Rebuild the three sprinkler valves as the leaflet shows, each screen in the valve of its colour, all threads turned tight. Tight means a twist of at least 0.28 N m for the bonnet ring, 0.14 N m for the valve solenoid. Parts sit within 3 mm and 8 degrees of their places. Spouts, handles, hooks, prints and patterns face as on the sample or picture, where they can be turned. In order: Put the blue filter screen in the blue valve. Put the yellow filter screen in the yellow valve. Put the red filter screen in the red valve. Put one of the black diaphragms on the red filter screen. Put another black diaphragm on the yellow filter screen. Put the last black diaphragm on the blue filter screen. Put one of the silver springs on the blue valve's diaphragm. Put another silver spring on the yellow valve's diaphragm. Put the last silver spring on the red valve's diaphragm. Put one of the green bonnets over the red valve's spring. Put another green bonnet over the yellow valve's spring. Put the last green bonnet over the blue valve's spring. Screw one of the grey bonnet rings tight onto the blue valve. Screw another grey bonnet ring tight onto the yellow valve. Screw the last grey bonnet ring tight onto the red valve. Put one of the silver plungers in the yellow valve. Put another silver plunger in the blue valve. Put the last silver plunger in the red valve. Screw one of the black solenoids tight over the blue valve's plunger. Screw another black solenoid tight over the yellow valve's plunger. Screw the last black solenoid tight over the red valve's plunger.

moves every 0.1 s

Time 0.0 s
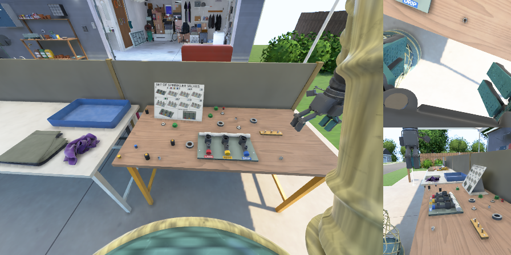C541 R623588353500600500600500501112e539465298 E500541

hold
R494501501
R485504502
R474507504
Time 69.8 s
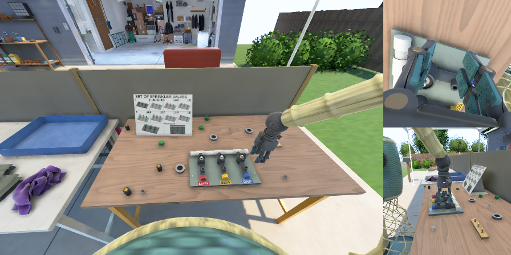C541 R591641355500600501506501400044e639494289 E500541

R544512479e525509472
R544513479e523509472
R544514479e521509473
R543514480e518509475
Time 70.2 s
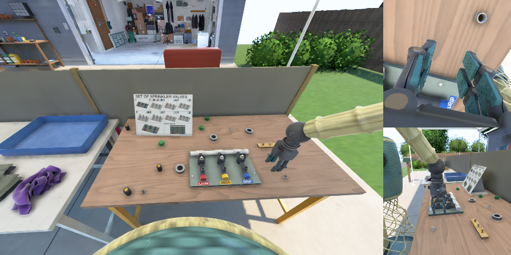C541 R610647345499600501506501400044e650499276 E500541

R539514481e513506480
R531514485e502499493
R523512490e492493505
R514509494e492494508
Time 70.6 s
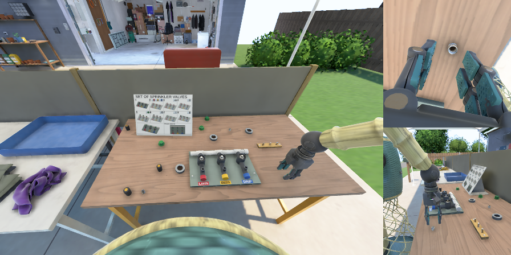C541 R623652339499600501506501400044e653500271 E500541

R506506497e497499505
R502503499500500500500e499501503
hold
hold
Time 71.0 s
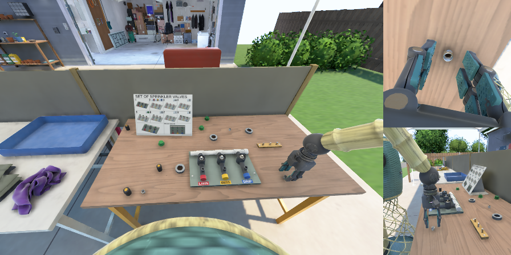C541 R626655338500600500506501400044e652500272 E500541

hold
hold
R500501499
R500504499
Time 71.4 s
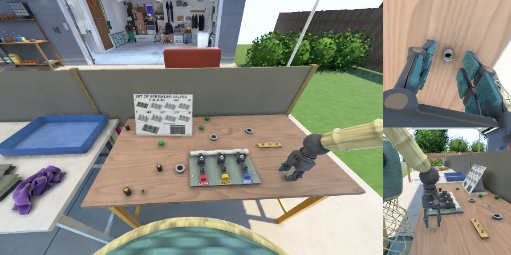C541 R626655338500600500506500400044e652500272 E500541

R501507499499500500500
R501509499
R501509499500500500484
R500506500
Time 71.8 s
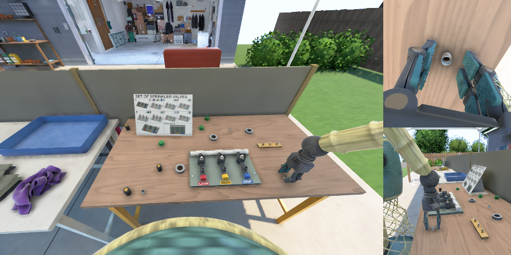C541 R626658338500600500506500400044e652501275 E500541

R499504500
hold
hold
R500500500
hold
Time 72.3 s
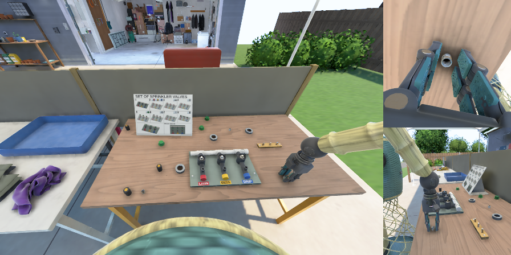C541 R626660338500600500506500400028e652502277 E500541

hold
hold
R500499500500500500481
hold
hold
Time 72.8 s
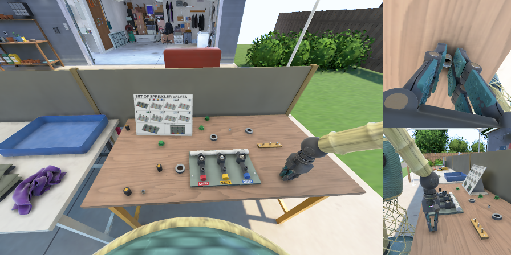C541 R626659338500600500506500400012e652502276 E500541

hold
R499496500e501499496
R497488501e500495491
R489482505e495491494
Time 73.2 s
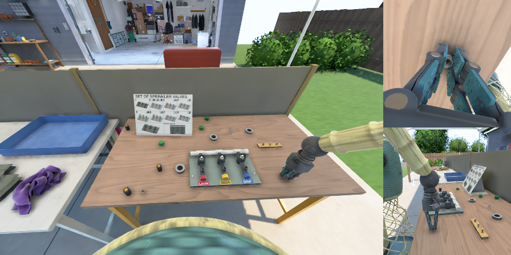C541 R626657338500600500506500400012e652501275 E500541

R478481510e490489504
R467481516e485489513
R461482519e482489519
R458484520e480490522
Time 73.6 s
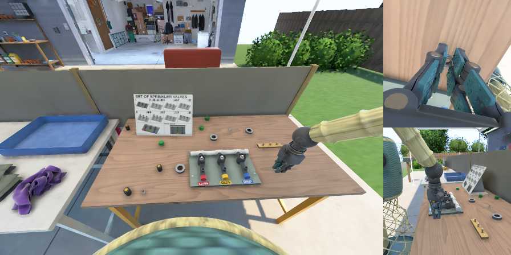C541 R615650343500600500506500400012e646495279 E500541

R457484520e479491522
R457485520e478492522
R457485521e478492522
R457486521e478493522
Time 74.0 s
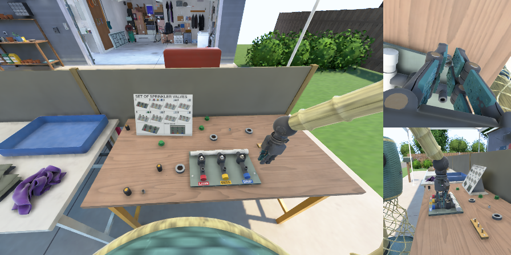C541 R596643352500600499506499400012e635491290 E500541

R459487520e478494521
R464490518e480496519
R470495514e483498517
R479499510e488500514
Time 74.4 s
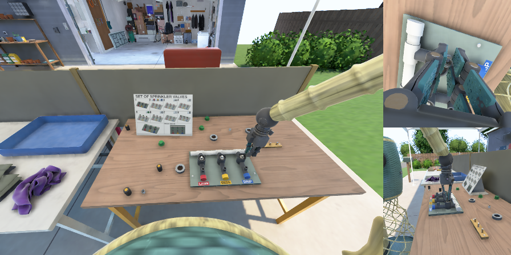C541 R578638360500600499506499400012e625489299 E500541

R489502506e494502509
R496503503e498502504
Re500501501
hold
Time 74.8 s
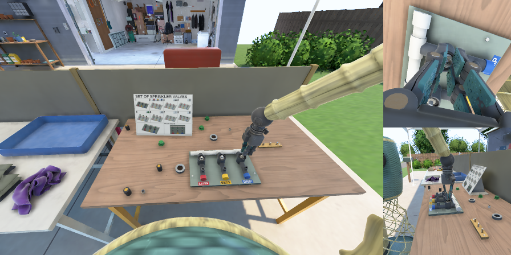C541 R575639362500600500506500400012e623489302 E500541

hold
hold
R499500500
R497501499
R495501499500500499500
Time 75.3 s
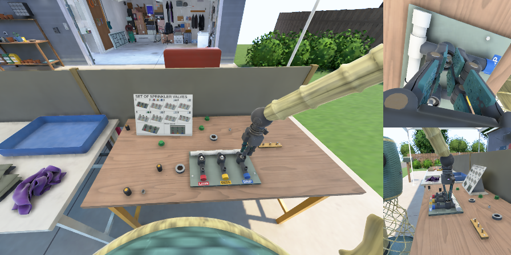C541 R574639362500600500506500400012e623489302 E500541

R494502500e495499504
R494502500
R496502499
R496502500
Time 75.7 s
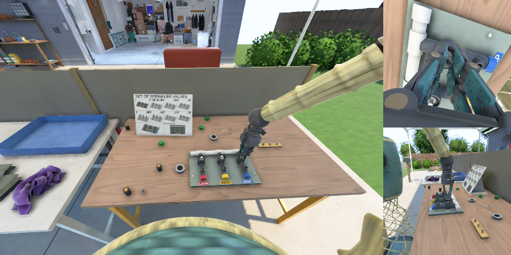C541 R572640362500600500506500400012e620489304 E500541

R496503500
R497504500
R499504500
R500505500
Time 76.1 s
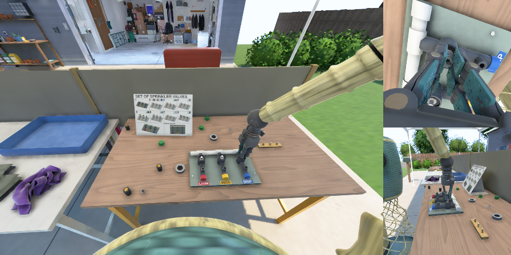C541 R571642362500600500506500400012e619489306 E500541

R500505500
R500505500
R500505499
R500504499
